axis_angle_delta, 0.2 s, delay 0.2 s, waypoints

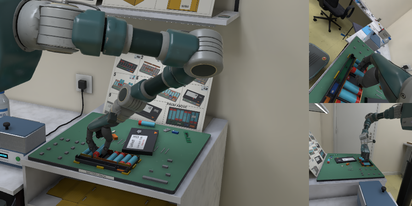R 347 -110 43, 6 2 -100, -2 100 2, 13, tips 15 33 124, 23 61 125, 6 61 125, -10 42 56, -22 42 51. Base. Camera -780 -726 677, 88 34 -34, 37 -93 4

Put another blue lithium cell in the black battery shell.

position: -0.1 0.1 0.0; rotation: 0.02 1.00 0.00 2.3; gripper: 0.1; thumb: 0.1 1.3 -0.4; index: -0.1 -0.5 -0.2; middle: 0.0 -0.6 -0.2; ring: 0.0 0.0 0.0; little: 0.0 0.0 0.0
base: 0.0 0.0 0.0
